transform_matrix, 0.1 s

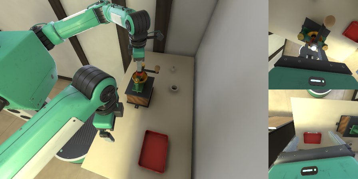R 579 -219 1066, 0 0 -100, 0 100 0, 110. L 655 80 1058, -1 0 -100, 6 -100 0, 36. Base. Camera 688 -379 1474, -9 60 -80, 100 7 -6
right matrix: -1.000 0.001 -0.002 0.579 0.001 1.000 0.001 -0.219 0.002 0.001 -1.000 1.066; gripper: 0.110
left matrix: 0.998 0.059 -0.011 0.655 0.059 -0.998 0.001 0.080 -0.011 -0.002 -1.000 1.058; gripper: 0.036
base: 0.000 0.000 0.000

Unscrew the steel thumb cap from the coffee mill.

right matrix: -1.000 0.000 -0.001 0.579 0.000 1.000 0.001 -0.220 0.001 0.001 -1.000 1.066
left matrix: 0.894 -0.448 -0.010 0.655 -0.448 -0.894 -0.002 0.079 -0.008 0.006 -1.000 1.058
